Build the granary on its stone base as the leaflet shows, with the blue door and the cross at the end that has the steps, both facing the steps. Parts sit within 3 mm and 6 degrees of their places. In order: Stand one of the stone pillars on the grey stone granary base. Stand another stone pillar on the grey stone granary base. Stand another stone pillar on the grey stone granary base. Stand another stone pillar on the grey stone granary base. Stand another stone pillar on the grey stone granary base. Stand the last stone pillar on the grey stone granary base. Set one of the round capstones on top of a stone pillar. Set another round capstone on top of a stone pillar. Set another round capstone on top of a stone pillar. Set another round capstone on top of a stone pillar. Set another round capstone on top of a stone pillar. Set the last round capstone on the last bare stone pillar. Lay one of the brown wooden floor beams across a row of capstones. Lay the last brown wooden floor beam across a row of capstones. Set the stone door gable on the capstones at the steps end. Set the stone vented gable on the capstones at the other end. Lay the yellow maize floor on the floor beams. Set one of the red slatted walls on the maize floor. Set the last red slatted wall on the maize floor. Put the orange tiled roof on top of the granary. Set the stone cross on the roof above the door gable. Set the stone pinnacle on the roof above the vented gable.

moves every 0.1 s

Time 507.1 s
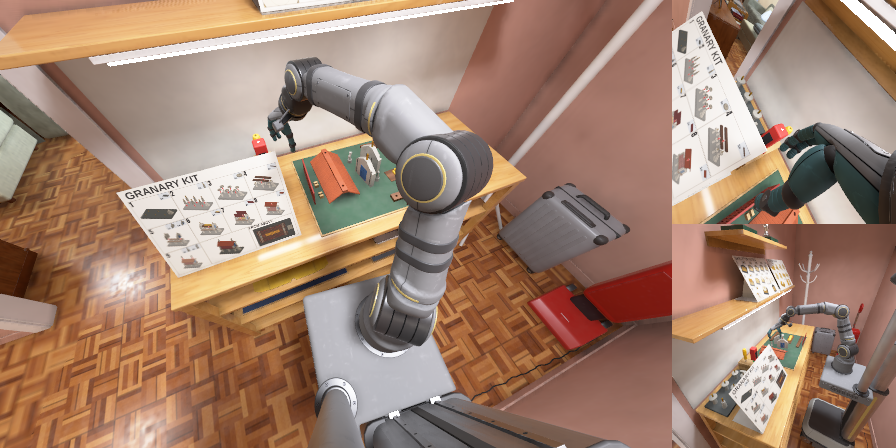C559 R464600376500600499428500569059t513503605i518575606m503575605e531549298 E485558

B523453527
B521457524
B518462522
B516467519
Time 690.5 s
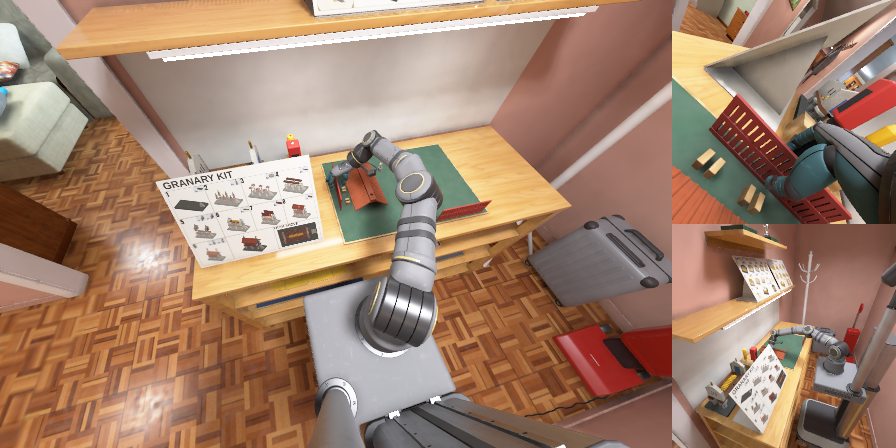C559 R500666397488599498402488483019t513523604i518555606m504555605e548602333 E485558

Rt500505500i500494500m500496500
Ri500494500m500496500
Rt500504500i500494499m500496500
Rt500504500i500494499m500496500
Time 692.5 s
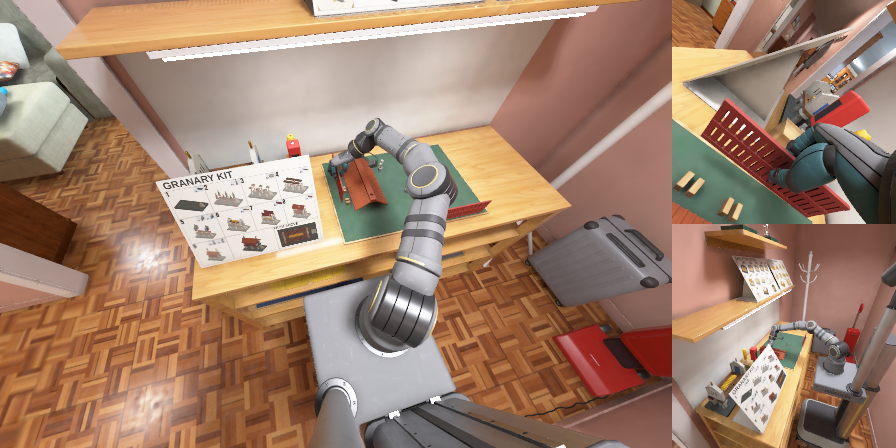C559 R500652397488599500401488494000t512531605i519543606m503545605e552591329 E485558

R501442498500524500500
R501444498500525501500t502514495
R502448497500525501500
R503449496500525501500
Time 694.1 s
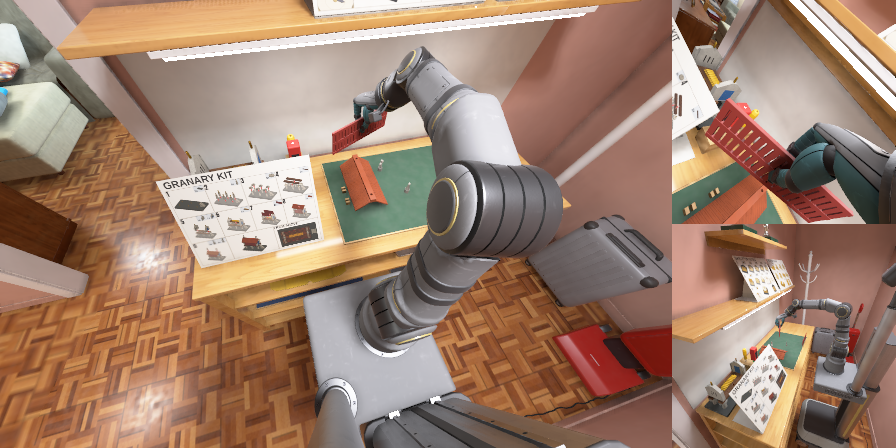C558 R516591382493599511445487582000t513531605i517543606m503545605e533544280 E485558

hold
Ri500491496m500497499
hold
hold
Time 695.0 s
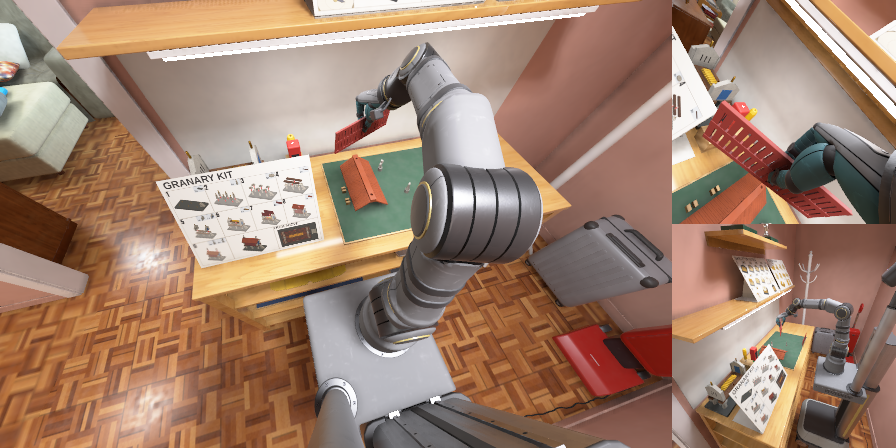C558 R517590381493599510446487583000t512530605i517541605m503544605e530543279 E485558

hold
hold
hold
B500505500
B500515500
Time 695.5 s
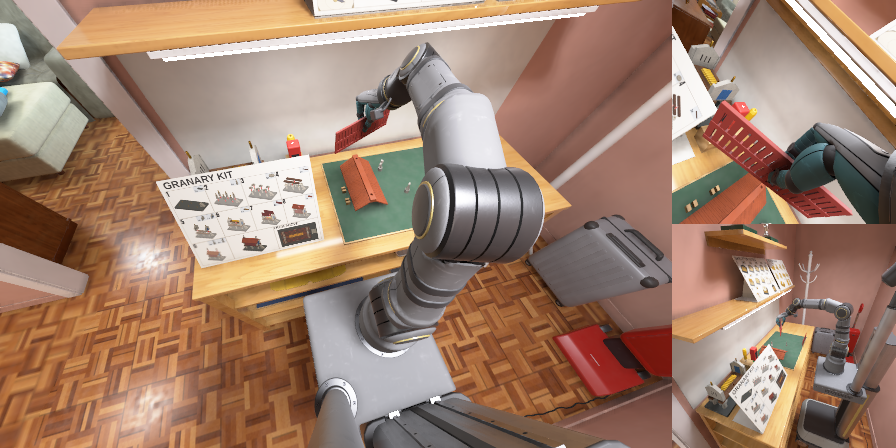C559 R517590381493599510446487583000t512530605i517541605m503544605e530544279 E485558

B501526500
B501537500
B501546500
B502555501
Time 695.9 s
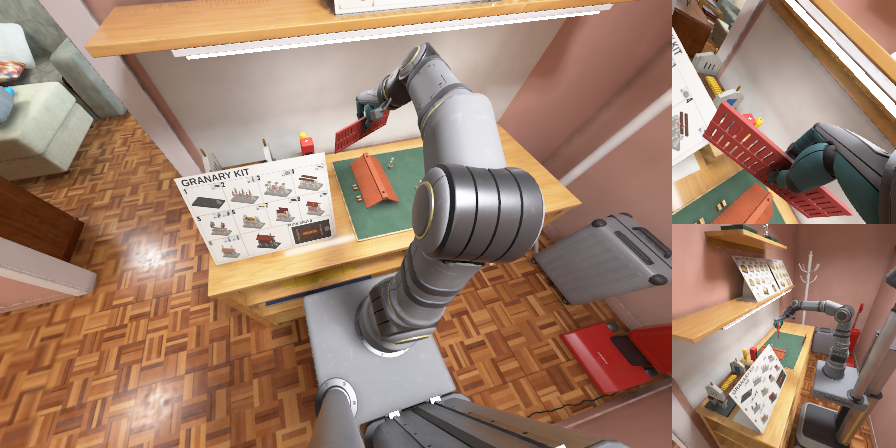C559 R517590381493599510446487583000t512530605i517541605m503544605e530543278 E485558

B502561501
B502566500
B502569500
B502570500
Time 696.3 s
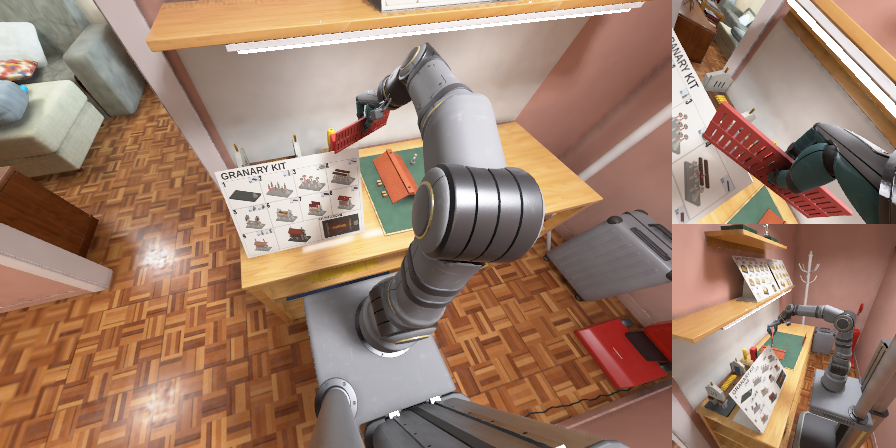C558 R517590382493599510446487583000t512530605i517541605m503544605e531543279 E485558

B502569501
B502567501
B502563500
B501557500
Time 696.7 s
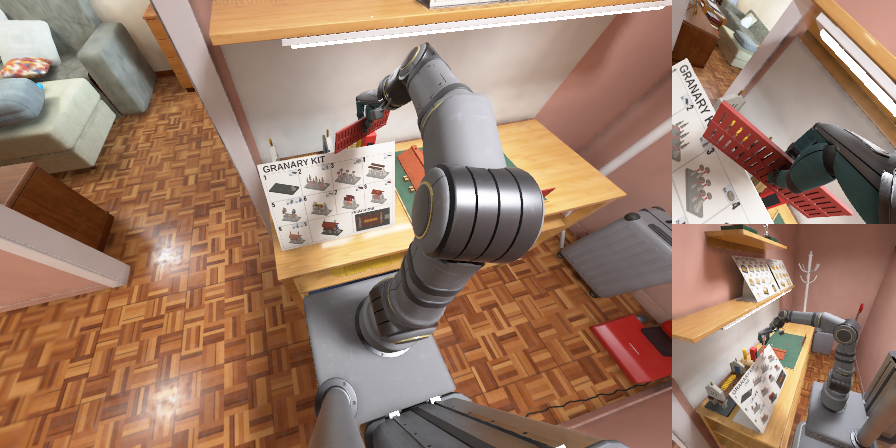C558 R517590382493599511446487583000t512530605i517542605m503544605e531543279 E485558

B501549500
B501540500
B501530500
B501519500
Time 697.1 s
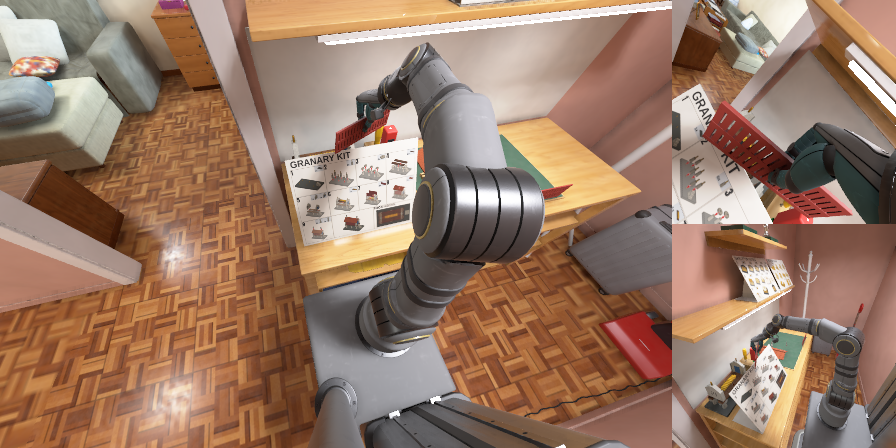C558 R517590382493599511446487583000t512530605i517542605m503544605e530543279 E485558

B500508500
hold
hold
hold
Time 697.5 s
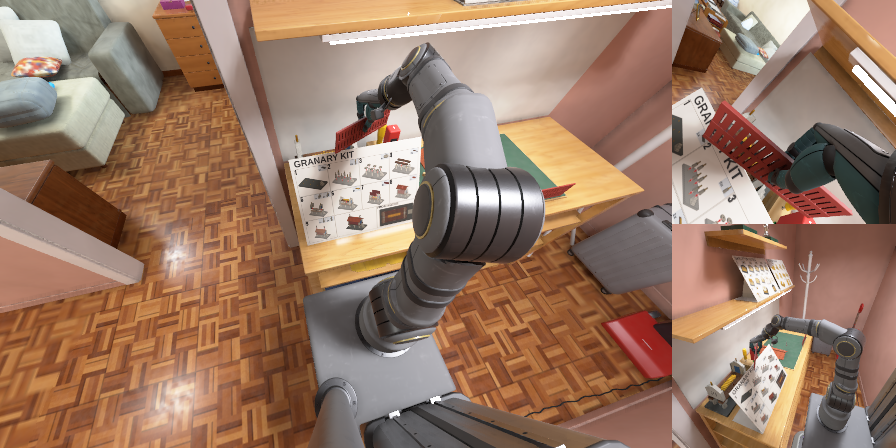C558 R517590382493599511446487583000t512530605i517542605m503544605e531543279 E485558

hold
B499502497
B497509489
B493519478
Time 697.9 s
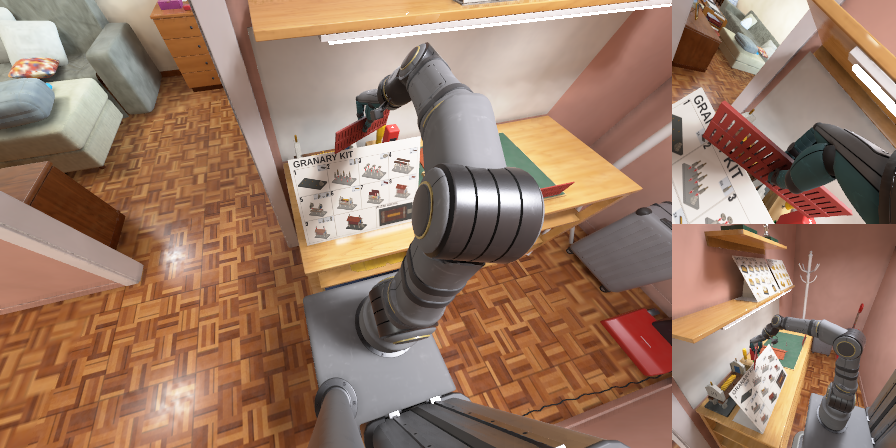C559 R517591381493599510446487583000t512530605i517541605m503544605e530544278 E485558

B490530466
B487539455
B484548444
B482555436
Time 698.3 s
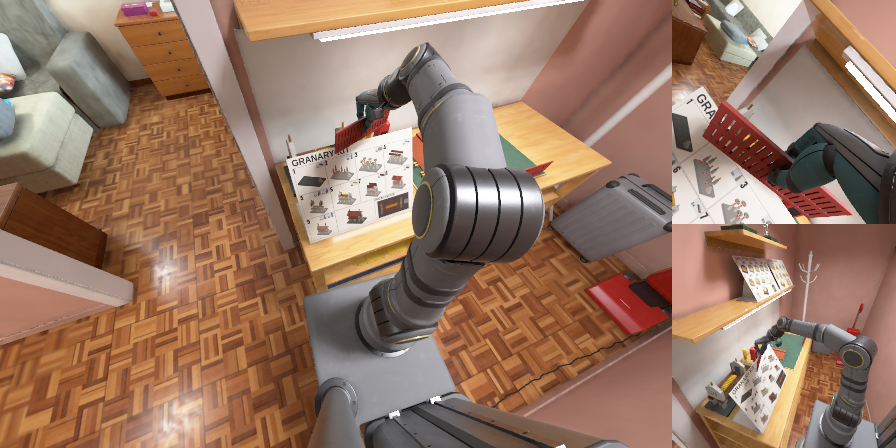C559 R517590381493599510446487583000t512530605i517542605m503544605e529543277 E485558

B481560430
B480564425
B480567422
B480567422
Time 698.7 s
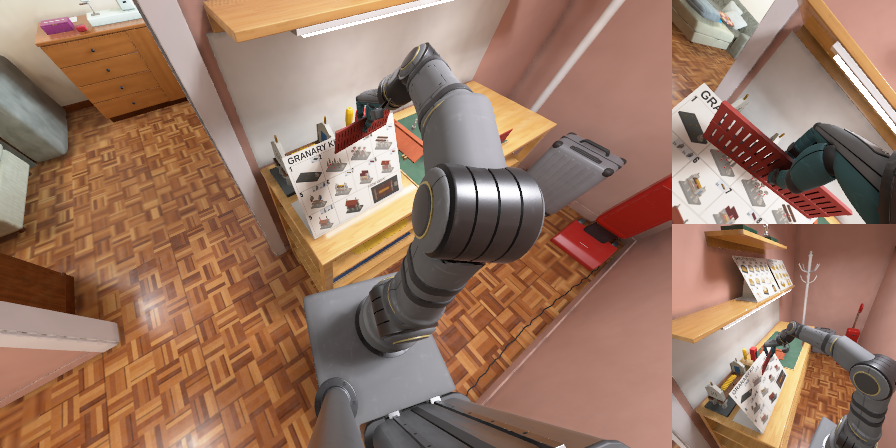C558 R517590382493599511446487583000t512530605i517542605m503544605e530543279 E485558

B480566424
B481563427
B482558432
B484551439
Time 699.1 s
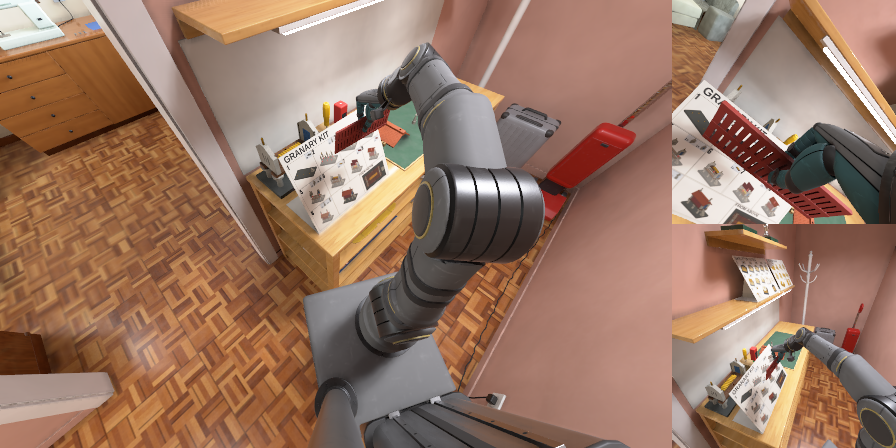C558 R517590382493599511446487583000t512530605i517542605m503544605e529543278 E485558

B485544449
B488535459
Rt503516494i500493497m501498499 B491525470
B495514483
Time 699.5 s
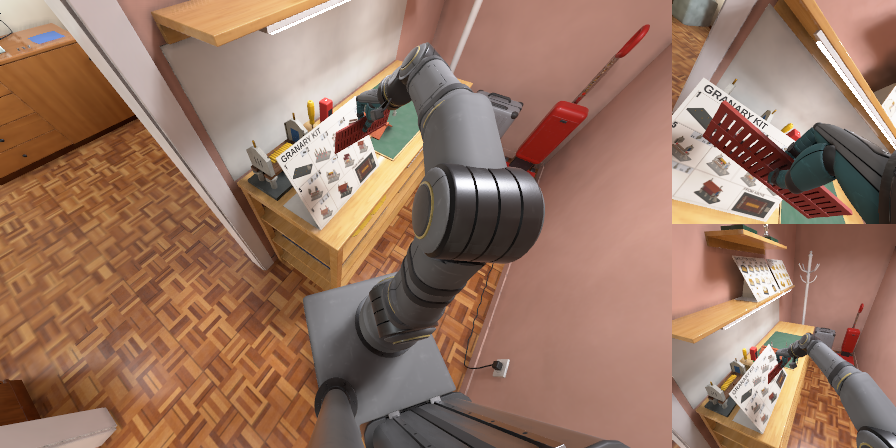C558 R517590382493599511446487583000t512530605i517542605m503544605e532543279 E485558

B498507492
R502500502 B501507492
B503514484
B505524473
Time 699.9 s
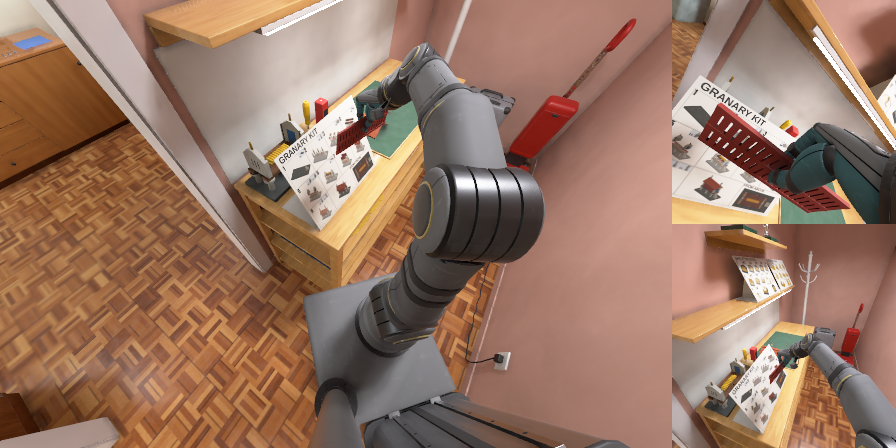C559 R517590382493599510446487583001t512530605i518541605m504545605e530544279 E485558

B507534462
B509542452
B511549444
B512556437
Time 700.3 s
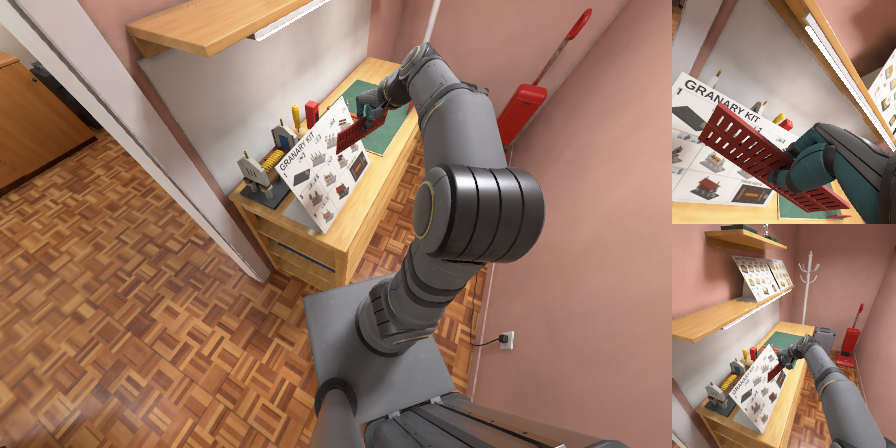C558 R517590382493599511446487583001t512530605i518541605m504545605e530543279 E485558

B514561430
B515566425
B517569422
B517570420
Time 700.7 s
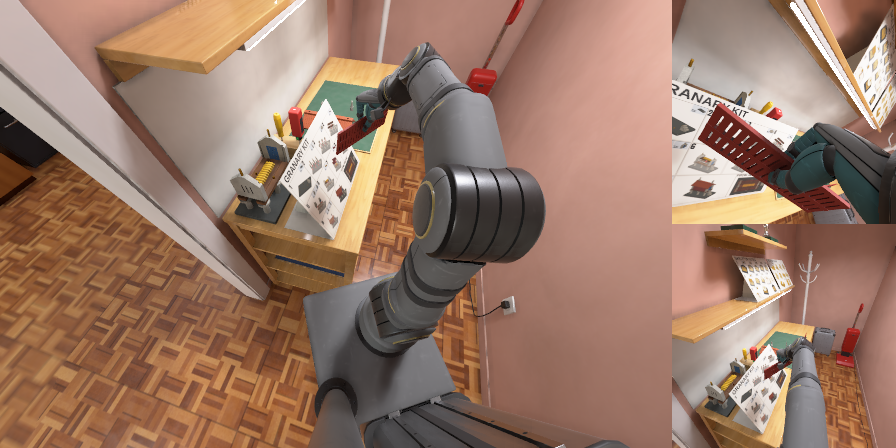C558 R517590382493599511446487583001t512530605i518541605m504545605e527543279 E485558

B517570419
B517570420
B517568422
B515565426
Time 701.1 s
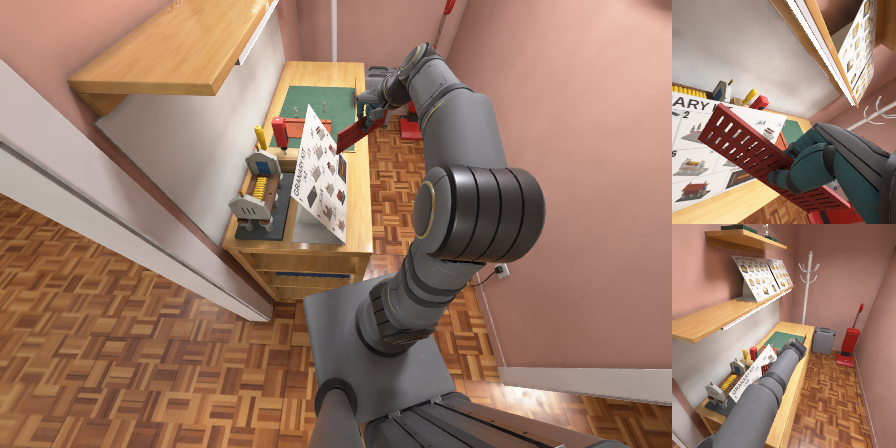C558 R517590382493599511446487583001t512530605i518541605m504545605e531543279 E485558

B514560431
B512555438
B511548445
B509541454
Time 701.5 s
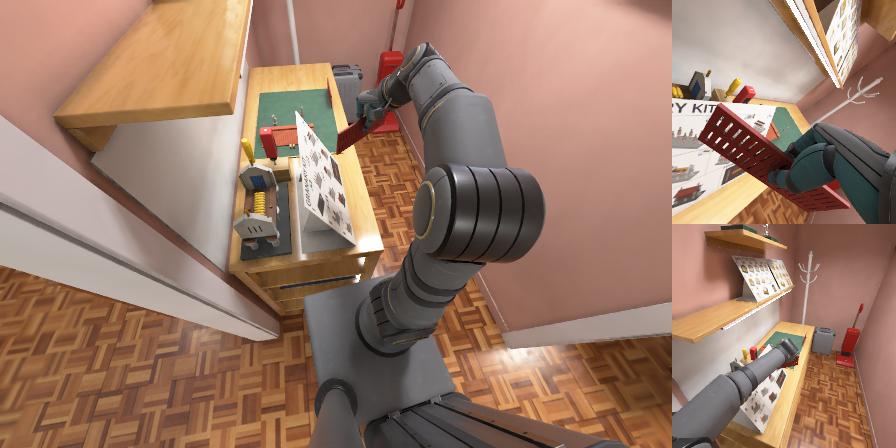C558 R517590382493599511446487583001t512530605i518541605m504545605e532543279 E485558

B507532463
B504523473
Rt504516494 B502514484
hold
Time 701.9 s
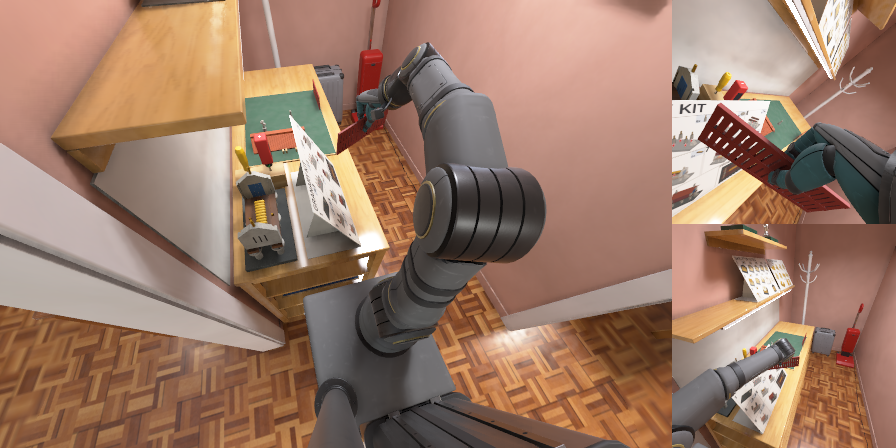C558 R517590382493599510446487583001t512530605i518541605m504545605e531543279 E485558

hold
hold
hold
hold
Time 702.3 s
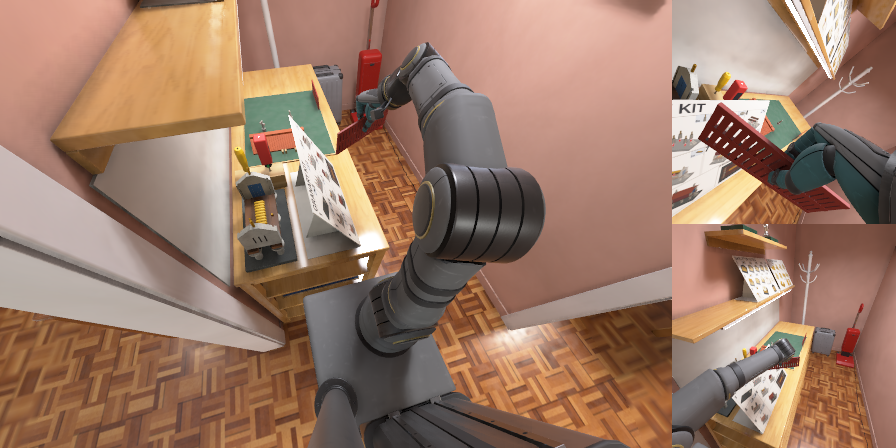C558 R517590382493599510446487583001t512530605i518541605m504545605e531543279 E485558

hold
hold
R486500497500494500500
R470500493499489500500
R453501489499482499500
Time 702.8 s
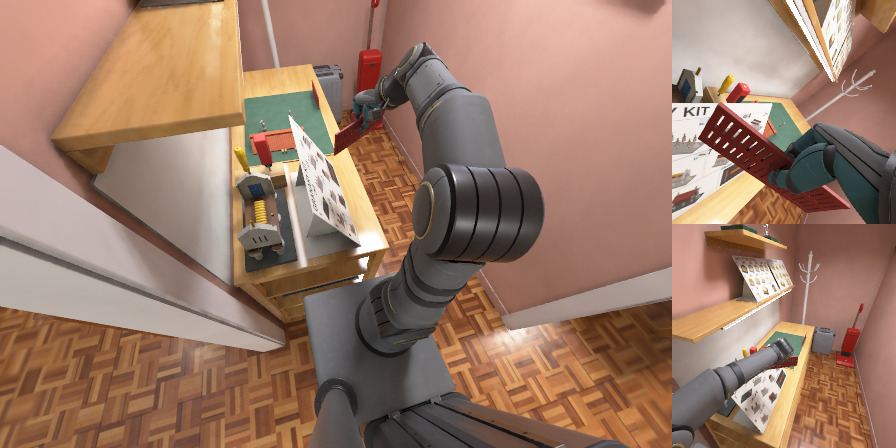C558 R513590381493599510442487581001t512530605i518541605m504545605e531543279 E485558

R444501487498478499500
R438501485498476499500t505517494i499493497
R436501485498475499500
R435501485499475499500
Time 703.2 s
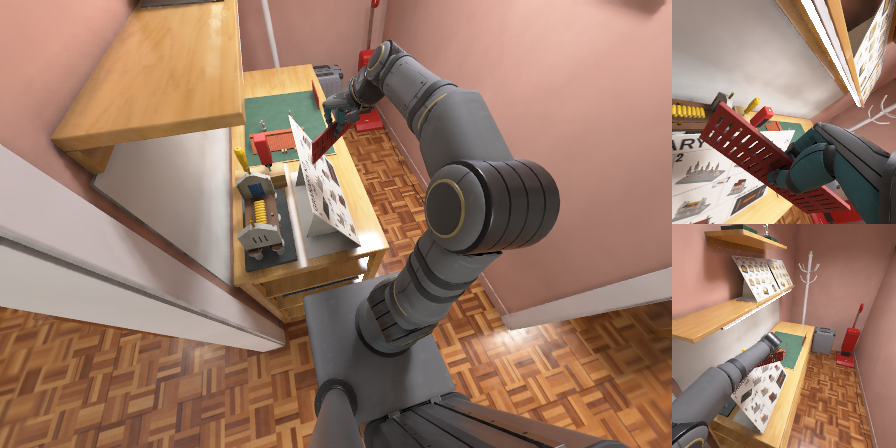C558 R495591376492600506424490564001t513530605i517542605m504545605e536544282 E485558

R435502485499475499500
R435503485499475499500
R436505484499475500500
R436508483500475501500
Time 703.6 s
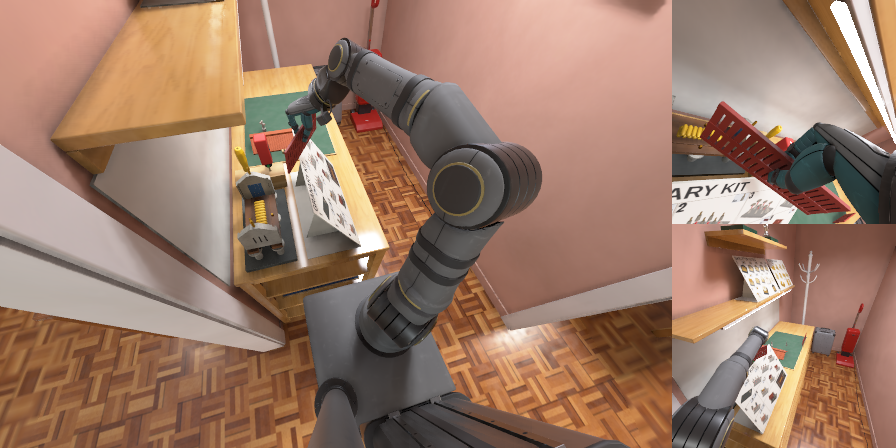C558 R477591372492600503411492544001t513530605i517542605m504545605e540548293 E485558

R437511481501476503500
R439515480501476505500
R441519479501477507500
R443524478501478509500
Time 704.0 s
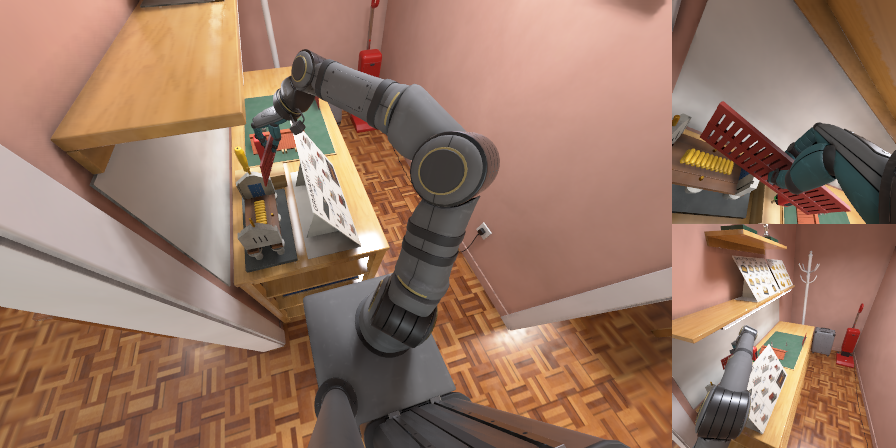C558 R454596365488599501402488516001t513530605i517542605m504545605e538553304 E485558

R445528477501479510500
R447531476500480510500
R449532475500482507500
R454531475500486500500
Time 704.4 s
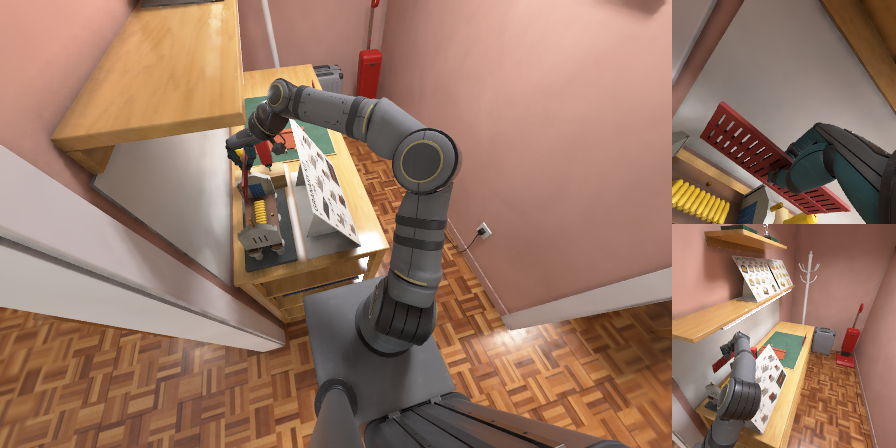C559 R437605357479598498403479493001t513530605i517542605m504545605e533560315 E485558

R461530475501492493500
R472526478501498486500
R482523482501502483500
R491521488501504485500
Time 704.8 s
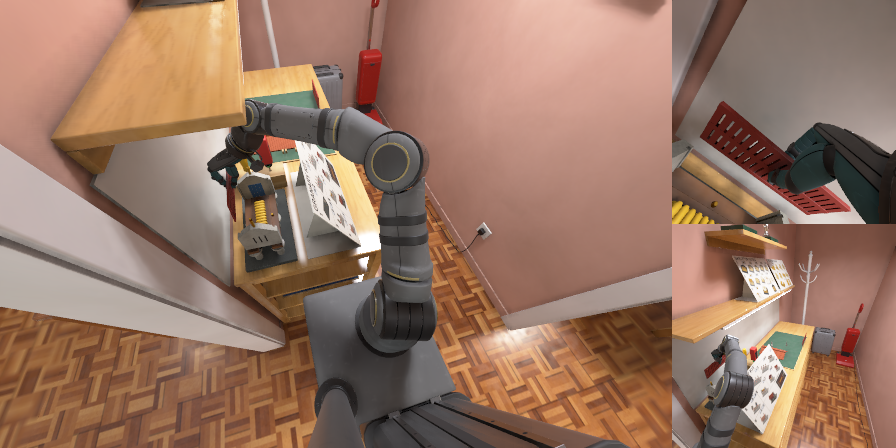C558 R427615350490599497401490487001t513530605i517542605m504545605e523562316 E485558

R496521493502504489500
R499519497
R500515499
R500509500
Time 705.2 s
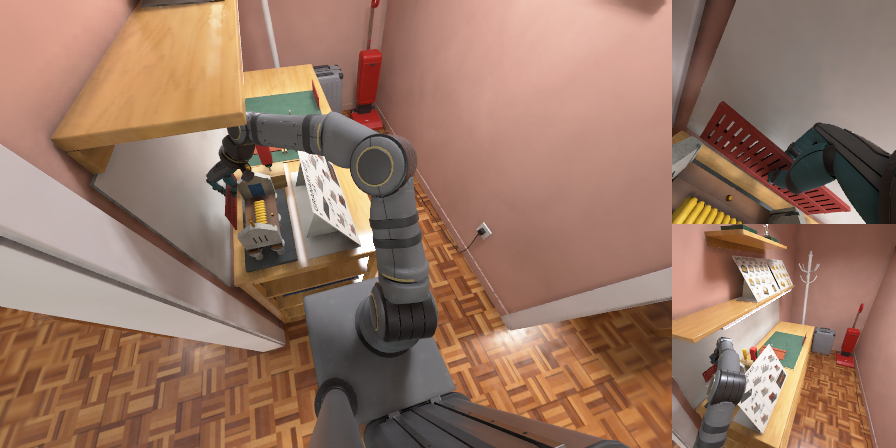C558 R425621348500600499400499490001t513530605i517542605m504545605e518562315 E485558

R501505500
hold
R501501500
hold
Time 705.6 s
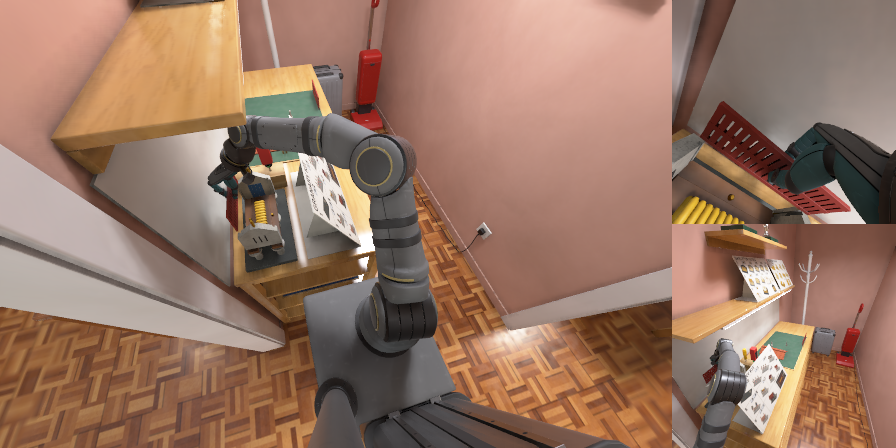C558 R425622348500600499400500491001t513530605i517542605m504545605e518562315 E485558

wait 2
R500500501501499500500
R499501501503499501500
R499502501505498501500
R498502500505498501500
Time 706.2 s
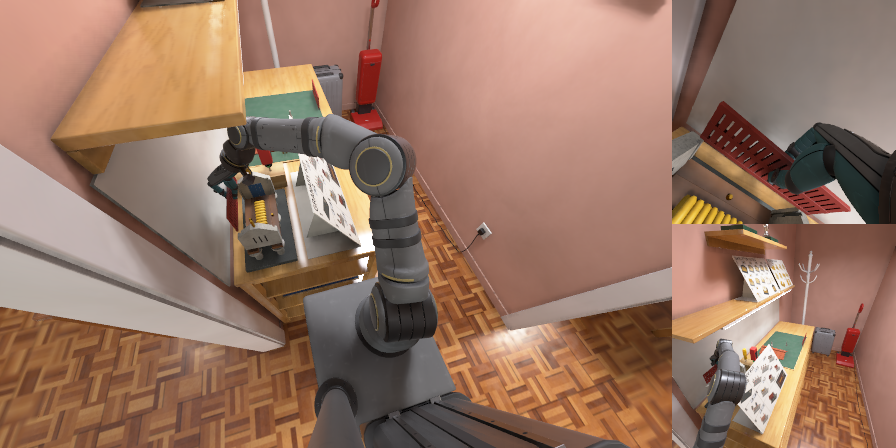C559 R425623348499600501401499490001t513530605i517542605m504545605e518562315 E485558

R499503500
R500504500502499500500
R501503500501499500500
R502502500501498500500
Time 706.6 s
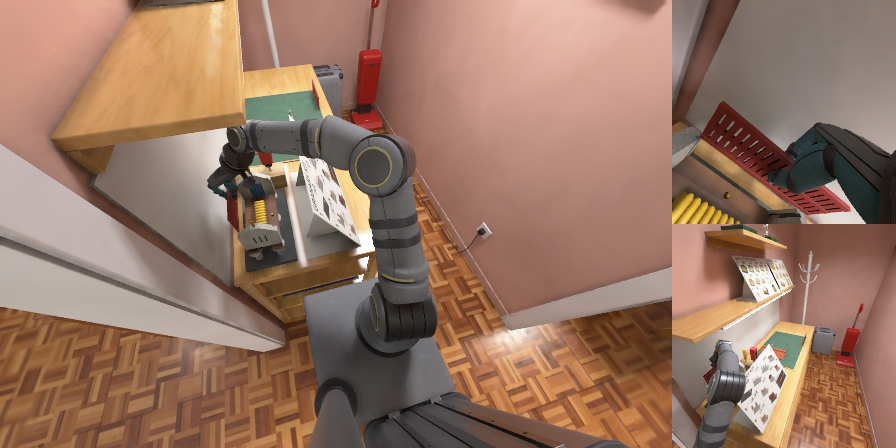C558 R425624348499600504401499488001t513530605i517542605m504545605e518562315 E485558

R503500501500498500500
R503500501500497500500
R503500501
R502501500
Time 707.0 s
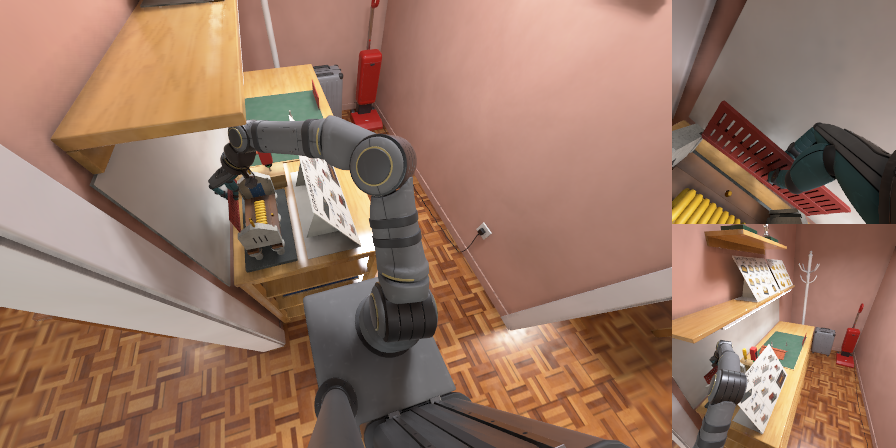C559 R425625348499600505401500485001t513530605i517542605m504545605e519563316 E485558

R501502499501500501500
R501503497502501501500
R501503496
R501503496
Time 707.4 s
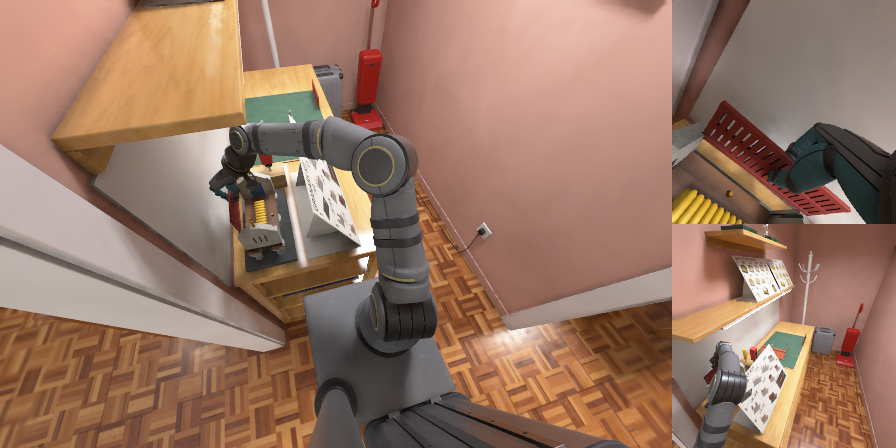C558 R425626347498600506401499486001t513530605i517542605m504545605e519562315 E485558

R501504498499501500500
R501504500497501499500
R502503501497502499500
R503501501498502500500
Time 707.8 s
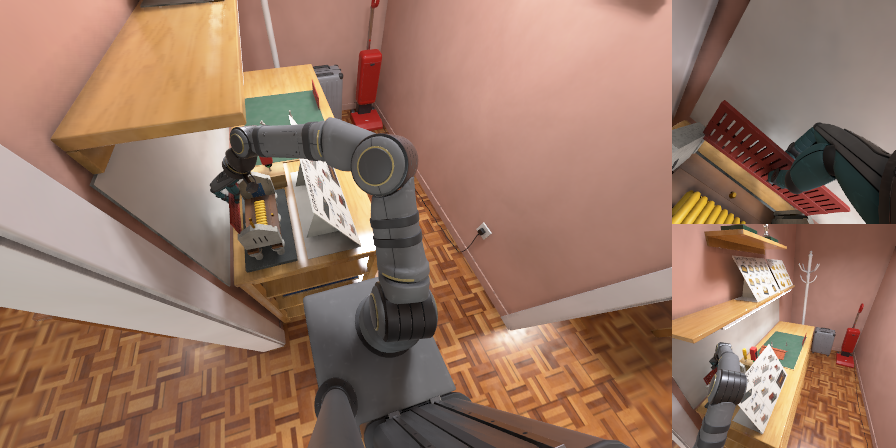C558 R425627347499600505401499486001t513530605i517542605m504545605e519562315 E485558

R503500501499503500500
R503499501500503500500
R503500501
R502501501499501500500
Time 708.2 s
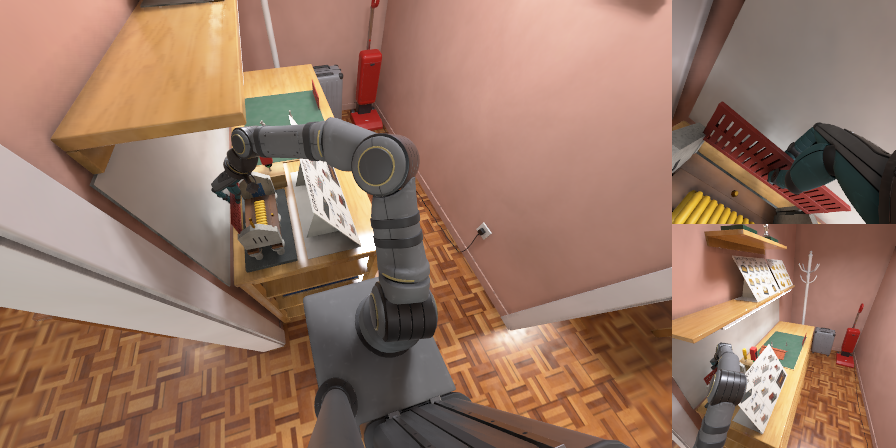C558 R426627347499600504401499489001t513530605i517542605m504545605e519562315 E485558

R501503502498500500500
R499505503497499499500
R499507503497499499500
R499507503497499499500
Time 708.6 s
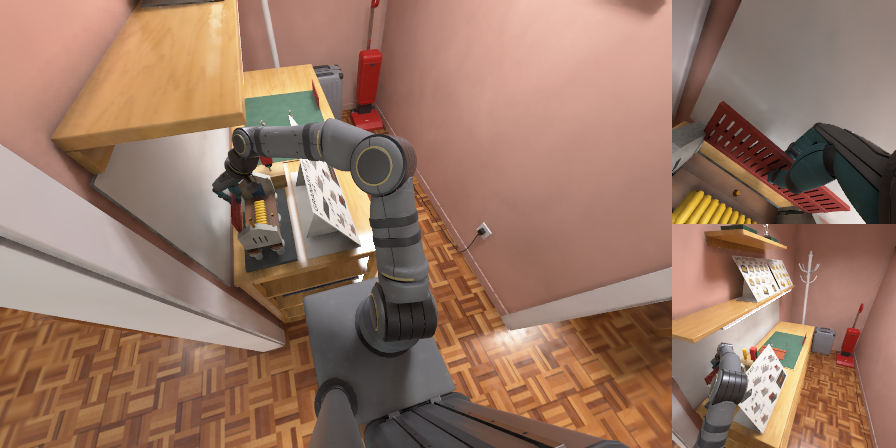C558 R426628348500600502401500489001t513530605i517542605m504545605e519563316 E485558

R499505502
R500503501
R500501501499500500500
hold
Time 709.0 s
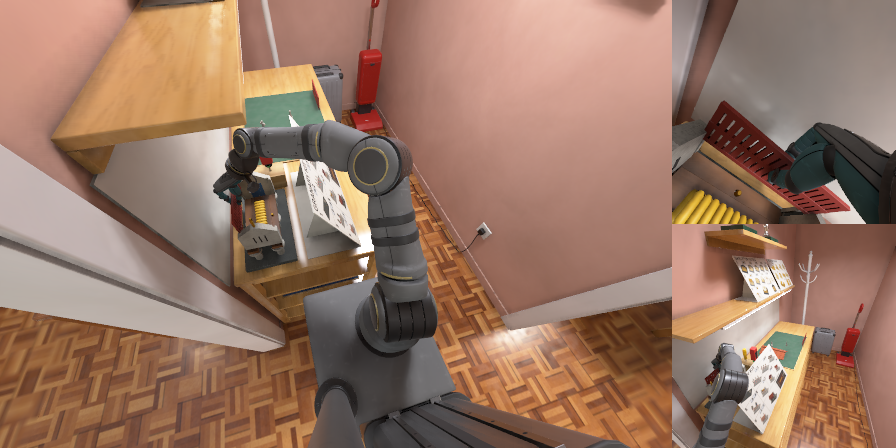C559 R425630348500600499401500489001t513530605i517542605m504545605e518565317 E485558

hold
R501499500
hold
hold
R501498500
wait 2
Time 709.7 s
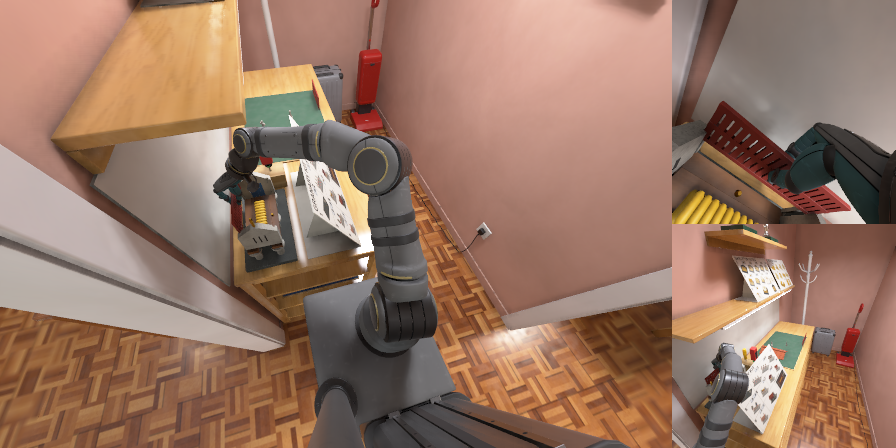C558 R425630348500600499401500489001t513530605i517542605m504545605e518565317 E485558

hold
hold
R501502500
R502505500500500501500
R502508500
